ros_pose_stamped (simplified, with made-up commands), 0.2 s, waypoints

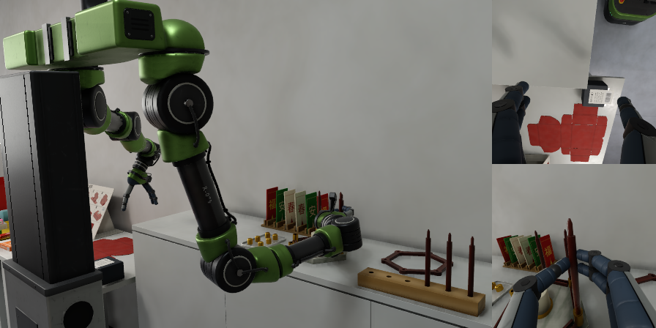R 695 -201 151, 94 34 -1, 34 -94 0, 6, tips 0 -13 145, 12 11 146, -12 11 147. L 529 683 85, 0 0 -100, -100 0 0, 126, tips 0 75 145, 12 -74 147, -12 -74 147. Base. Camera -490 -996 509, 70 70 -14, 71 -71 -3
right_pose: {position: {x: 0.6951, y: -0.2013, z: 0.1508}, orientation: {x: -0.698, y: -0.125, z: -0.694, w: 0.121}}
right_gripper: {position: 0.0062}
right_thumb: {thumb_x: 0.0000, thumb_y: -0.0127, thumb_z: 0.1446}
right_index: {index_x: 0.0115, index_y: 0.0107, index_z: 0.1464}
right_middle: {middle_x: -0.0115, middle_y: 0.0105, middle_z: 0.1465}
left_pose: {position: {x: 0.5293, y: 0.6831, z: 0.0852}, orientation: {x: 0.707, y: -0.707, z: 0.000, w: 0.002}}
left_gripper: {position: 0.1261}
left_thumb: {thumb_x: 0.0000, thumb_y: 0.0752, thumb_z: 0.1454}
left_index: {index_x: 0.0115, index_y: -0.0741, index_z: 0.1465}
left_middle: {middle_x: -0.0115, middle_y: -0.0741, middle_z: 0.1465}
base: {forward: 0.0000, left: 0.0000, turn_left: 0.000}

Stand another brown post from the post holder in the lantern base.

right_pose: {position: {x: 0.6947, y: -0.2018, z: 0.1392}, orientation: {x: -0.698, y: -0.125, z: -0.694, w: 0.121}}
right_gripper: {position: 0.0000}
right_thumb: {thumb_x: 0.0000, thumb_y: 0.0018, thumb_z: 0.1384}
right_index: {index_x: 0.0115, index_y: -0.0033, index_z: 0.1404}
right_middle: {middle_x: -0.0115, middle_y: -0.0035, middle_z: 0.1405}
left_pose: {position: {x: 0.5293, y: 0.6830, z: 0.0852}, orientation: {x: 0.707, y: -0.707, z: 0.000, w: 0.002}}
